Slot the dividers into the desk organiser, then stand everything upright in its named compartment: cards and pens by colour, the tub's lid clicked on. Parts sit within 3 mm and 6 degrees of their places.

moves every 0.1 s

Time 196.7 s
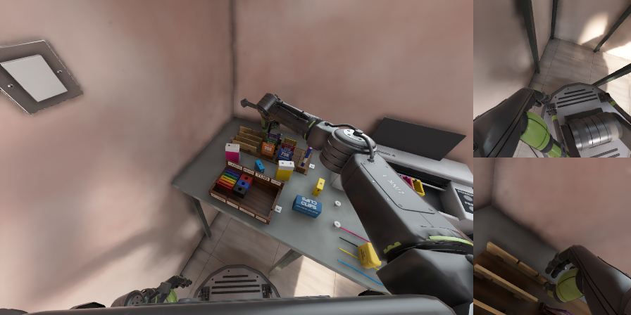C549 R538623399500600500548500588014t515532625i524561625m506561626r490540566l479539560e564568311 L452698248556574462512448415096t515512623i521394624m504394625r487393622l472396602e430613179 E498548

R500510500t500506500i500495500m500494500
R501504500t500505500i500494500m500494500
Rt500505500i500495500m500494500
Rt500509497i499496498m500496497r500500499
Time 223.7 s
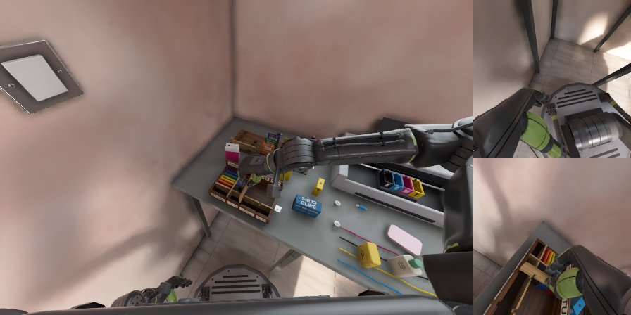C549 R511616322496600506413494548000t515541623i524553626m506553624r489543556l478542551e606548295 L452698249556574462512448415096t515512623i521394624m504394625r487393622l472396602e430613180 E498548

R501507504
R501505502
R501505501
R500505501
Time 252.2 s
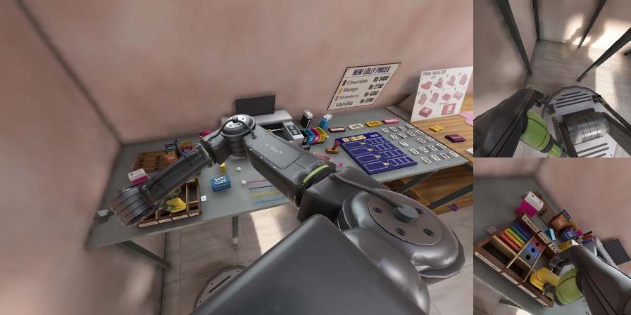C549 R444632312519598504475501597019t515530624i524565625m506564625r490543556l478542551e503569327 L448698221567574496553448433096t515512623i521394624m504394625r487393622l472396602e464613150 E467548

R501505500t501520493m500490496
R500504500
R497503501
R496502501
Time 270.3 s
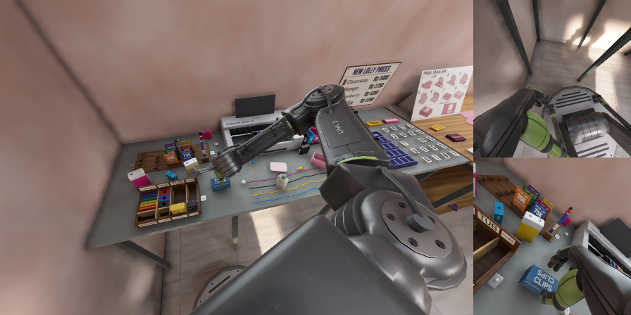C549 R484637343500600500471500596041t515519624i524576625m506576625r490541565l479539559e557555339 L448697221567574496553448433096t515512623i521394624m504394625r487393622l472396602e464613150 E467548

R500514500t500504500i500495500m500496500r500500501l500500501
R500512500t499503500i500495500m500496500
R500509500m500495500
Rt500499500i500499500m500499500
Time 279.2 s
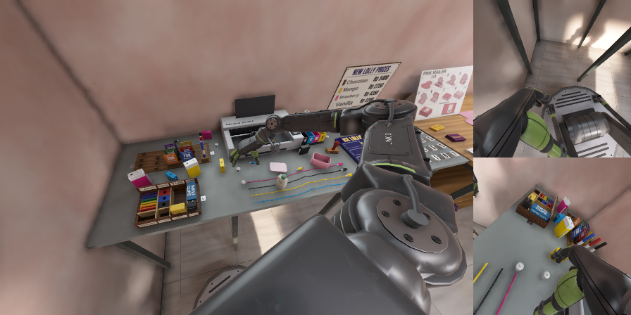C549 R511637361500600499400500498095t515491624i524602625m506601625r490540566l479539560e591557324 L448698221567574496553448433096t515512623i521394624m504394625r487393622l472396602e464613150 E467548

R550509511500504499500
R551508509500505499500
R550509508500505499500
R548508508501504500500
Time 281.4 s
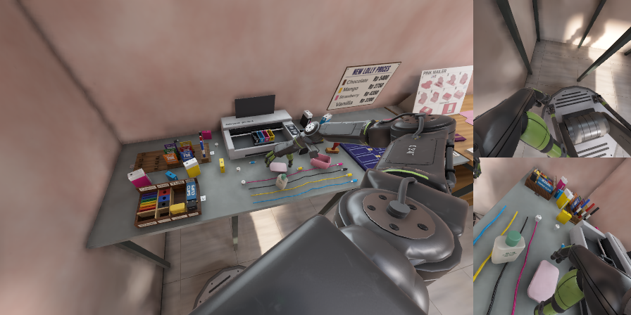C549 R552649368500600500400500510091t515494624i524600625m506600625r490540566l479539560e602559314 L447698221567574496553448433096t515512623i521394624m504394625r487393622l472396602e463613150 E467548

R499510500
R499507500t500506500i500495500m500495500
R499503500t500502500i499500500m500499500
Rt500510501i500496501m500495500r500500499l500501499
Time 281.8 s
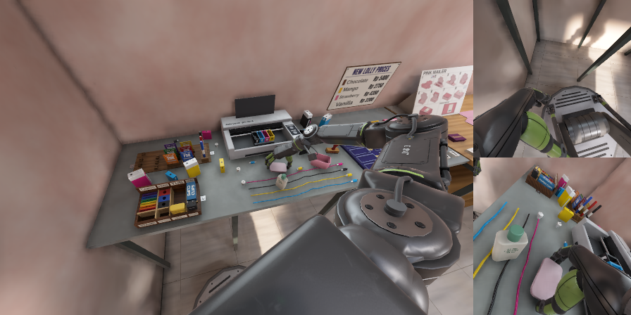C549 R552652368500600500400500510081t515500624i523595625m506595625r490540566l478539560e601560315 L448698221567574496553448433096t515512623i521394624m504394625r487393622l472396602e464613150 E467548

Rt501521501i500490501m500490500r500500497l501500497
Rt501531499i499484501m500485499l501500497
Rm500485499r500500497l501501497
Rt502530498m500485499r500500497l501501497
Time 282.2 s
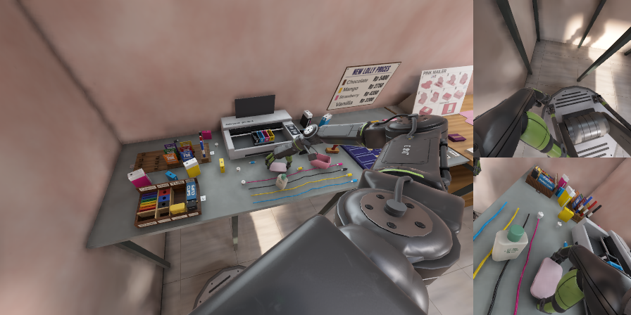C549 R552652368500600500400500510076t515502625i523594626m506594625r490540562l479540556e601560315 L447698221567574496553448433096t515512623i521394624m504394625r487393622l472396602e463613150 E467548

R499498500
R500490500r500500497l500500498
R501481500
R509473501501502500500i499484501r500501497l500500498
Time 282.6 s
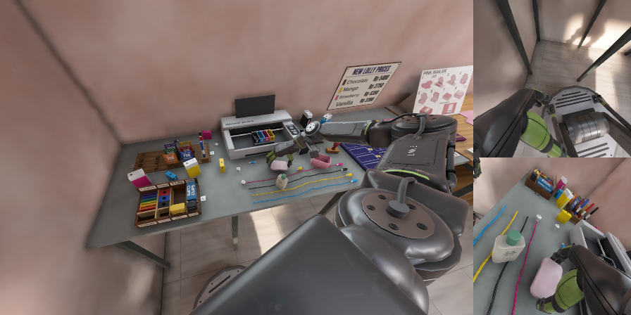C549 R553647368500600500400500510076t515503625i523594626m506594625r490540559l479540554e602559313 L448698221567574496553448433096t515512623i521394624m504394625r487393622l472396602e464613150 E467548

R519469503501504501500
R532474504500506500500
R542483506499508500500i499484500r499501498l500501499
R549491507499509500500
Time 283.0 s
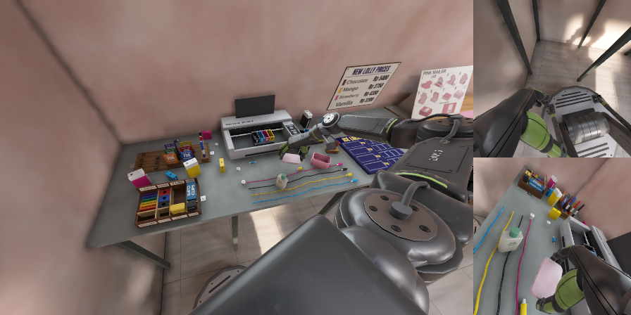C549 R566638370500600500402500518076t515502625i523594626m506594625r490541557l479540552e608556306 L447698221567574496553448433096t515512623i521394624m504394625r487393622l472396602e463613150 E467548

R551496508500510500500
R551497508500510500500r500501499l500501499
R552497508500510500500
R550497508500509499500
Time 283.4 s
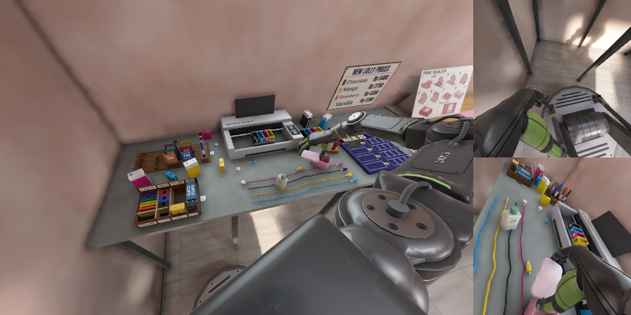C549 R591637374499600500406499534076t515502625i523593626m506594625r490543556l478542551e610555303 L447698221567574496553448433096t515512623i521394624m504394625r487393622l472396602e463613150 E467548

R546498507500509499500t501529498i499485501m500486499r500501500
R534498505500507499500
R522498504500505499500
R510498502
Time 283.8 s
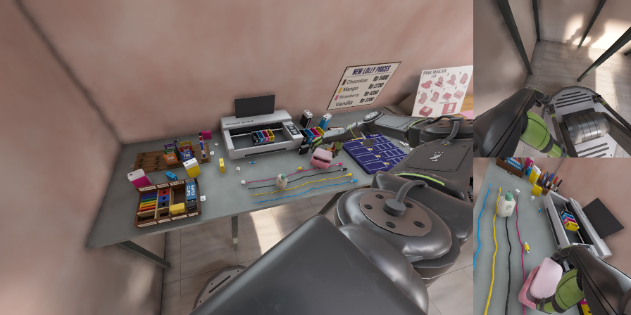C549 R605636376500600500410500543076t515502625i523594626m506594625r490543556l478542551e609556304 L447698221567574496553448433096t515512623i521394624m504394625r487393622l472396602e463613150 E467548

hold
hold
R499505499
R500510498500500499500
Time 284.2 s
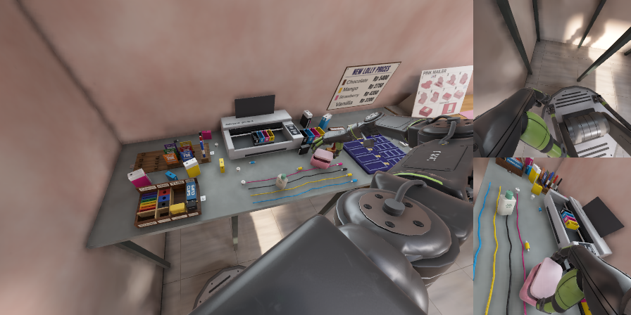C549 R605638375500600500410500543076t515502625i523594626m506594625r490543556l478542551e609556305 L447698221567574496553448433096t515512623i521394624m504394625r487393622l472396602e463613150 E467548

R500510499
R499506500
R499504500
R499503500
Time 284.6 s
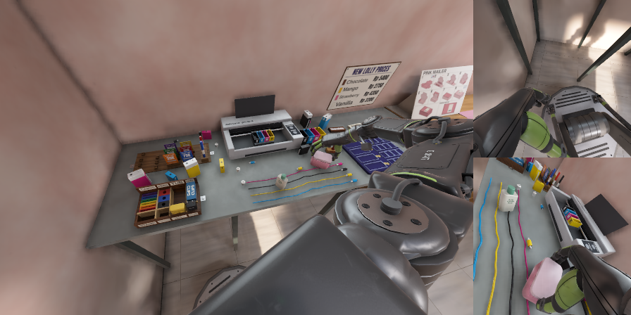C549 R606641375501600500410501543076t515502625i523594626m506594625r490543556l478542551e608557306 L447698221567574496553448433096t515512623i521394624m504394625r487393622l472396602e463613150 E467548

R498503500
R498503500
hold
hold
hold
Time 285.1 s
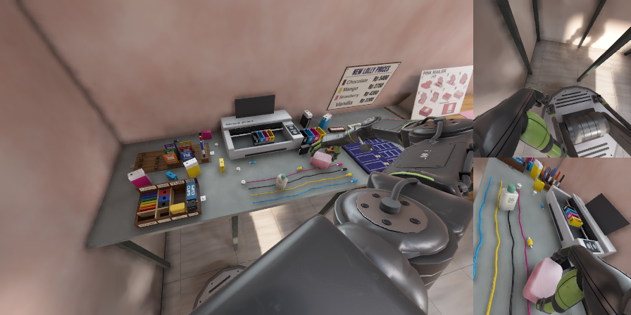C549 R606642375501600500410501543076t515502625i523594626m506594625r490543556l478542551e608557307 L447698221567574496553448433096t515512623i521394624m504394625r487393622l472396602e463613150 E467548

hold
hold
hold
R499501499
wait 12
R500501499
hold
hold
hold
Re500500500
Re500500500
Re500500500
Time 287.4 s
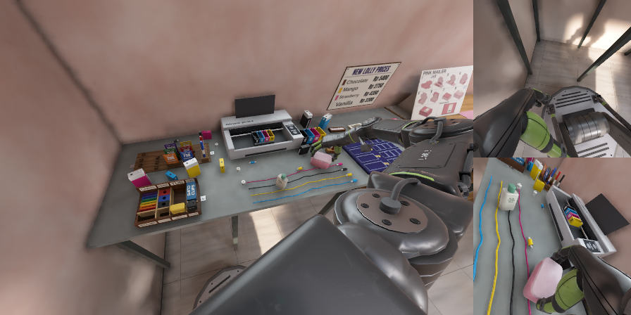C549 R606642375501600500410501543076t515503625i523594626m506594625r490543556l478542551e608557307 L447698221567574496553448433096t515512623i521394624m504394625r487393622l472396602e463613150 E467548

R500501499500501500500e500500500
Re500500500
Re500501500
Re500501500
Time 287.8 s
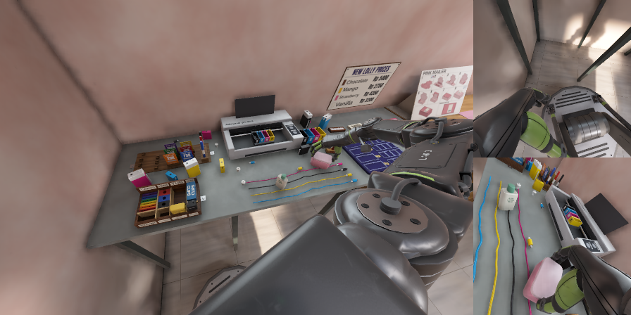C549 R606642375501600501410500544076t515503625i523594626m506594625r490543556l478542551e608557307 L447698221567574496553448433096t515512623i521394624m504394625r487393622l472396602e463613150 E467548

Re507522487
Rt503529498i499484500m499485499e508528484
Rt502526498i499486500m499486499e509535481
Rt501512500i500494501m500494500e509539479
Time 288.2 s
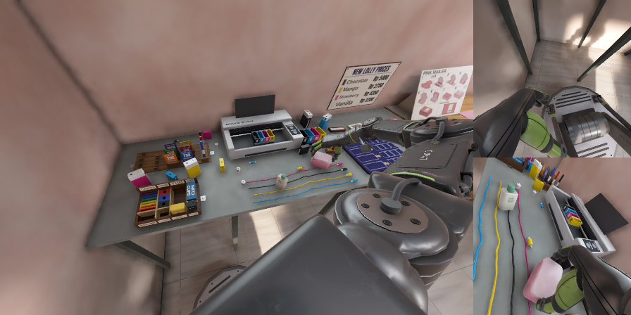C549 R606642375501600501410500544077t515502625i523594625m506594625r490543556l478542551e608557307 L447697221567574496553448433096t515512623i521394624m504394625r487393622l472396602e463613150 E467548

Rt499500500i500501500m501501500e509542478
Rt500498500i500503500m501503500e509542478
Rt500496500i500504500m500504500e509543478
R499496500t500496500i500504500m500504500e509542477
R498488501500499500500t500496500i500501500r500499501l500500501e501497498
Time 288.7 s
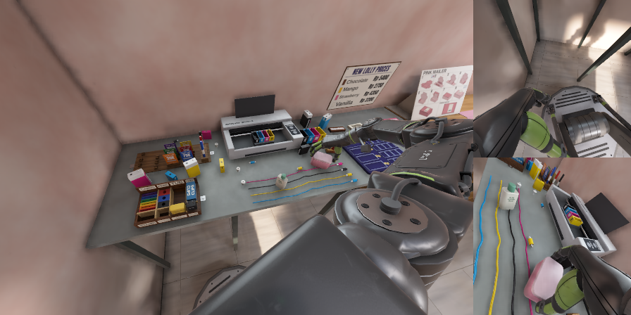C549 R606642375501600500410500544086t515498625i523599625m506599625r490543556l478542551e608557306 L447697221567574496553448433096t515512623i521394624m504394625r487393622l472396602e463613150 E467548

R502484499500499501500t500497500r500498504l500498504e503496496
R509488495t500498500i501500500r500499503l500499503e502497497
R516495492i500501500r500499506l501498505e501499498
R522498489t500499500l500500503e501500498
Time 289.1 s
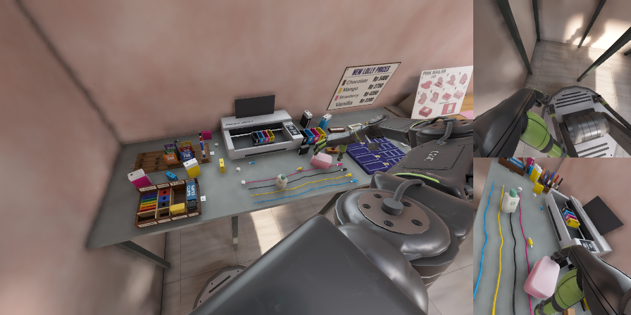C549 R609638373500600501410500543090t515495624i524599625m506600625r490542559l478540554e609556305 L447698221567574496553448433096t515512623i521394624m504394625r487393622l472396602e463613150 E467548

R521501489l500500503e502503497
R517501492r500500502l500500502e502505497
R510504494r500500502e506552479
R504506498r500500502l501500501e504550481 Le502500500
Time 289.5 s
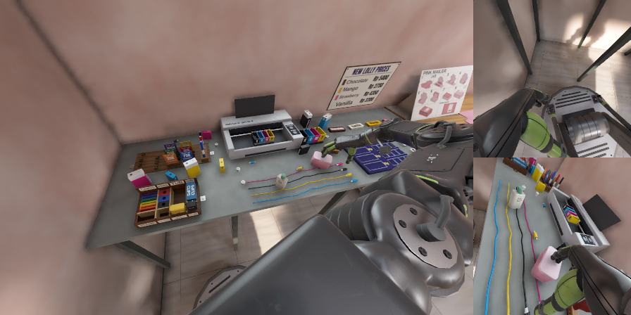C549 R617639369499600501410499543091t515494624i523600625m506600625r490541564l478540558e610558304 L447698221567574496553448433096t515512623i521394624m504394625r487393622l472396602e463613150 E467548

R500509499l501500501e503550483 Le503500501
R500512499r500499501e502552484 Le503500501
R500514499l500499501e501554484 Le501499501
R500517499e500556485 Le500499500
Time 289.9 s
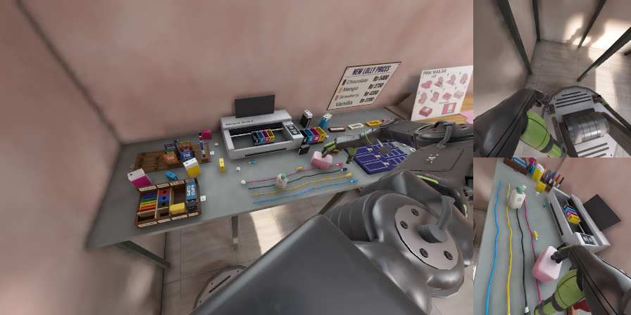C549 R617639369500600501410499543091t515494624i523600625m506600625r490540566l479539559e610558304 L447698221567574496554448433096t515512623i521394624m504394625r487393622l472396602e464613150 E467548

R500518499e500557485 Le500499500
Re493552497
Re486537512
Re485519520
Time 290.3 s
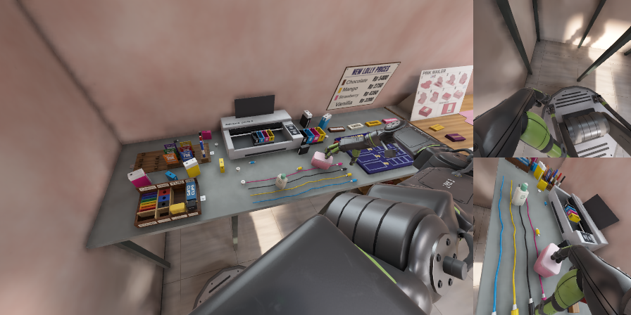C549 R619640368501600503410499544090t515494624i523599625m507599625r490540566l478539560e612572295 L447698221567574496554448433096t515512623i521394624m504394625r487393622l472396602e463613151 E467548

Re488499523
Re495478521
Rm500503502e500470518
hold
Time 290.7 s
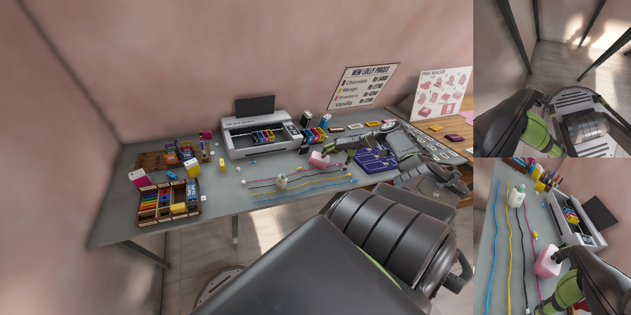C548 R617640370498600504410497544089t515494624i523599625m507598624r490540566l478539560e610580297 L448698221567574496553448433096t515512623i521394624m504394625r487393622l472396602e464613151 E467548

Ri501501500m499504503
hold
R501506499m499505503
R501497499t500502500i500498500m499498503
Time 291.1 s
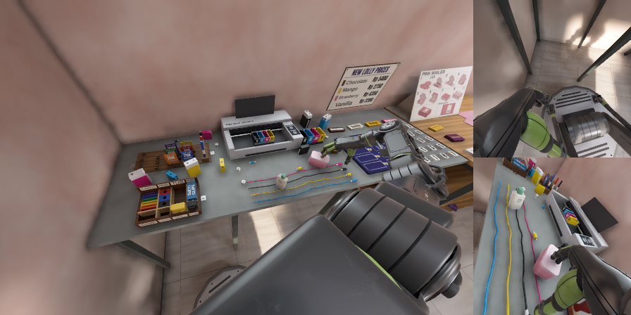C548 R617640370496600502410495542090t515494624i524600625m506598625r490540566l478539560e607583300 L448698222567574496553448433096t515512623i521394624m504394625r487393622l472396602e464613152 E467548

R500486500497502496500t500512500i500488500m500495501e506498491
R498474501498505497500m500490499
R496474500499509498500t500506500i500495500m500496499
R494486500499513499500t500508500i499497500m500496499r500500499l501500499
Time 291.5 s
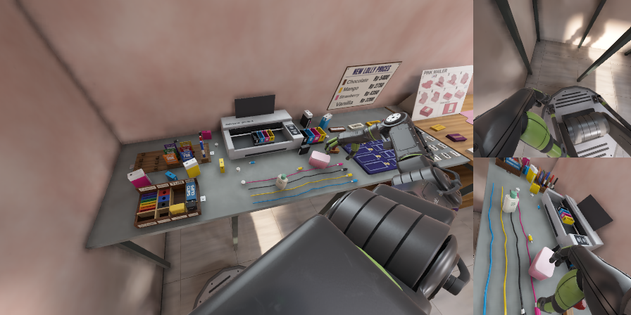C549 R616634369498600500412499547070t515505625i524589626m506591625r490540566l478539560e609582293 L447698221567574496554448433096t515512623i521394624m504394625r487393622l472396602e463613150 E467548

R493497501500517500500t500501500i500499500m500499500r500501500l501500500
R493501503500518500500t501512500i499494500m500493500r500501499l500501499
R493502503500519500500t500501500i500499500m500498500r500500501l500501500
R493502503500519500500t500497500
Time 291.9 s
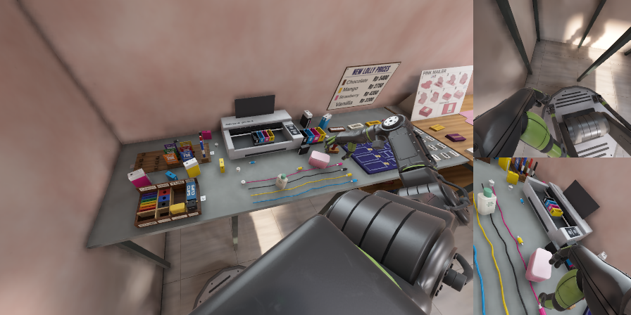C549 R614633371499600500429499570058t515513625i523585626m506586625r490541565l479540559e610587286 L447698221567574496553448433096t515512623i521394624m504394625r487393622l472396602e464613150 E467548

R492502502500519500500l500500501
R492502502500519500500
R492503503500519500500e498511487
R493503503500519500500e497511489
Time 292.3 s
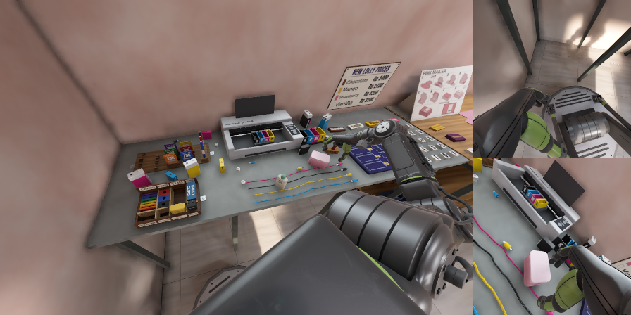C549 R611634372499600500451500587065t515507625i524587626m506587625r490540566l478539560e611591280 L447698221567574496553448433096t515512623i521394624m504394625r487393622l472396602e464613150 E467548

R493503503500519501500
R492502502500519500500
R492503502500519500500
R493502503500519500500
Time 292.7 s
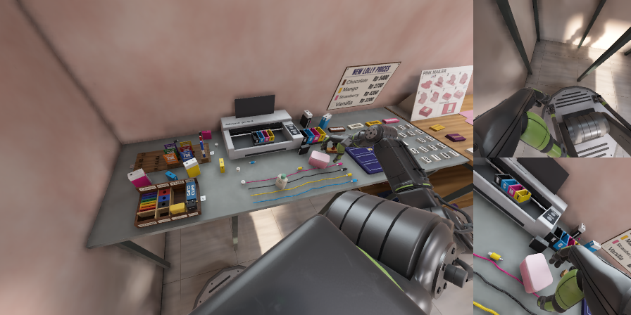C549 R608636373499600500478499598065t515507625i524587626m506587625r490540566l478539560e610594275 L447698221567574496553448433096t515512623i521394624m504394625r487393622l472396602e464613150 E467548

R493503503500519500500e496508497
R492502503500519500500e494509498
R492502503500519501500e494509500
R492502503500519500500e494508502
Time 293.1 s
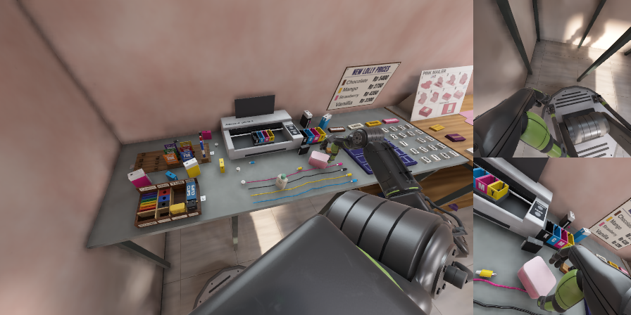C549 R606637374499600501506499600065t515507625i524587626m506587625r490540566l478539560e608597275 L447698221567574496553448433096t515512623i521394624m504394625r487393622l472396602e464613150 E467548

R493503502500519500500e499502503
R493502503500519500500e502496504
R493503502500518500500
R493502503500517500500
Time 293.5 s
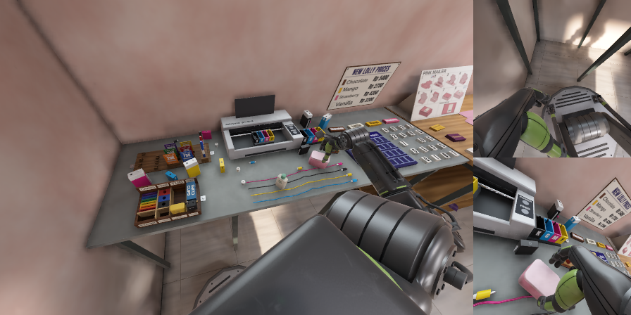C549 R603638375500600501533499594065t515507625i524587626m506587625r490540566l478539560e607598276 L447698221567574496553448433096t515512623i521394624m504394625r487393622l472396602e464613150 E467548

R495505502500512500500
R496507501500506500500t500501500i500498500m500498500
R498509500499503500500t500503500i500496500m500495500
R499509500i500496500m500495500
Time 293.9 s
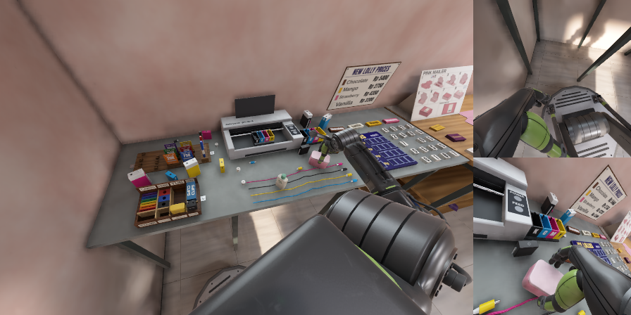C549 R602642375500600501545499589062t515508625i524585626m506585625r490540566l478539560e606600278 L447698221567574496553448433096t515512623i521394624m504394625r487393622l472396602e464613150 E467548

R499506500t500503500i500496500m500495500
Rt500503500i500495500m500496500
Rt500503500
Rt500503500
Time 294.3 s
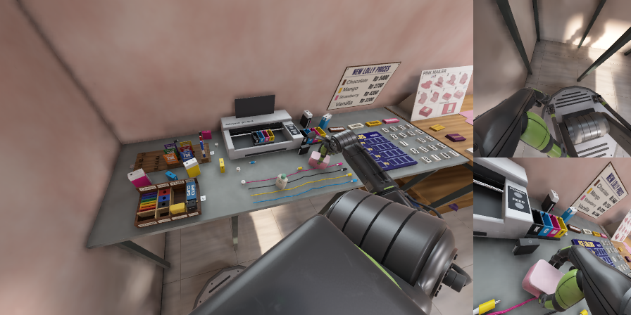C549 R602643375500600501545500589054t515511625i524580626m506580625r490540566l478539560e606600278 L447698221567574496553448433096t515512623i521394624m504394625r487393622l472396602e464613150 E467548

Rt500506499i500497499m500497499r500500499l500500499
Rt501517498i499492499m500492498r500500497l501500498
Rt502527495i499487498m500487497l501500497
R499493501i499487498r500500497
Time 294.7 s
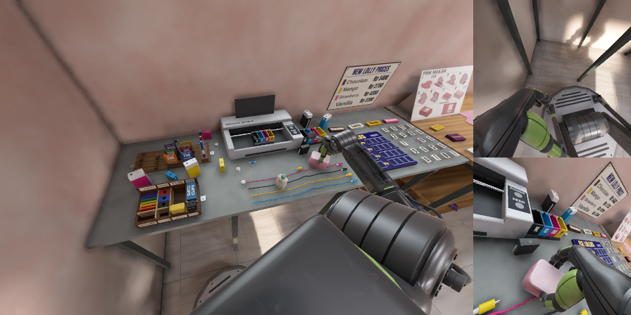C549 R602643375500600500545500589050t515513624i523579625m506579625r490540564l479540557e606600278 L447698221567574496553448433096t515512623i521394624m504394625r487393622l472396602e464613150 E467548

R498484501i499485498m500486497r500500497l501500498
R496473500500499500500t501521497i499488499m499488498r500500497l500500498
R493465498500497500500t501516498i499491499m499491499r500500497l500500498
R485462496500494499500t500512499i500493499m500494499r500500497l500500498e512481502
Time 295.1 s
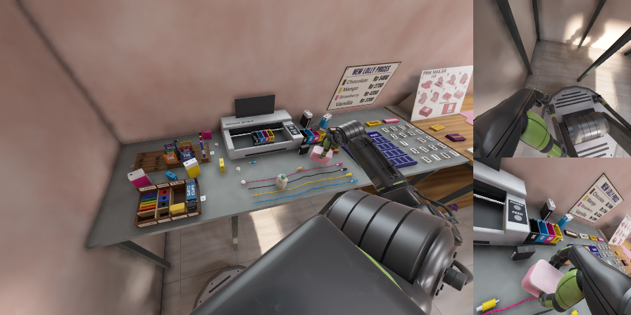C549 R600631375500600501542499591051t515512624i523578625m506578625r490540560l479540555e608596279 L447698221567574496553448433096t515512623i521394624m504394625r487393622l472396602e464613150 E467548

R476465493499492499500t500508499i500495499m500495499l500501498e511481503
R466472491499488499500t500506499i500496499m500496499r500501498l500501498e506487503
R459480489499484498500t500505500i500497500m500497500e503492503
R454489487498482497500t500507500r499502500e502494503
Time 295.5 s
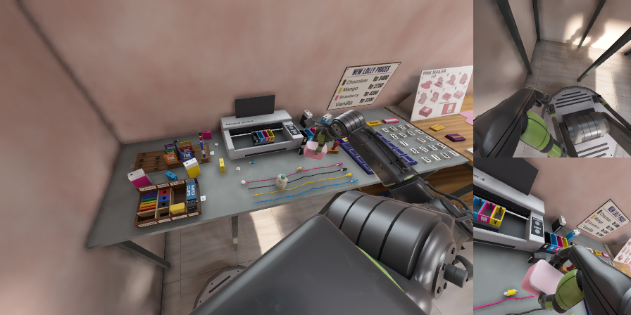C549 R586621370502600500524499597052t515511624i524578625m506578626r490541558l479541553e611590280 L447698221567574496553448433096t515512623i521394624m504394625r487393622l472396602e464613150 E467548

R452495486498482498500t501511499i500496500m500495499e502495504
R452497487498482498500t501513499i499494500r499501499l500501499e506484508
R452498486498481498500t501512499r500501498e511468512
R452498486499481498500t500509500i499495500e510459517
